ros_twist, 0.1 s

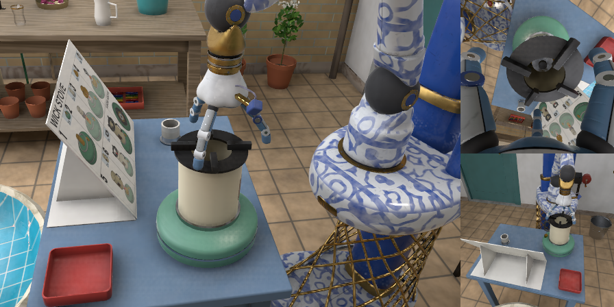R 448 -82 964, 0 0 -100, 89 -46 -1, 142, tips 0 -91 142, 78 45 142, -78 45 142. Base. Camera 849 486 1424, -49 -65 -58, -83 56 7

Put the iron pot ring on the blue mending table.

twist: {linear: {x: 0.002, y: -0.002, z: -0.044}, angular: {x: 0.00, y: 0.00, z: 0.00}}
gripper: {position: 0.142}
thumb: {thumb_x: 0.000, thumb_y: 0.029, thumb_z: 0.009}
index: {index_x: -0.036, index_y: -0.016, index_z: 0.005}
middle: {middle_x: 0.036, middle_y: -0.016, middle_z: 0.005}
cmd_vel: {linear: {x: 0.000, y: 0.000}, angular: {z: 0.00}}
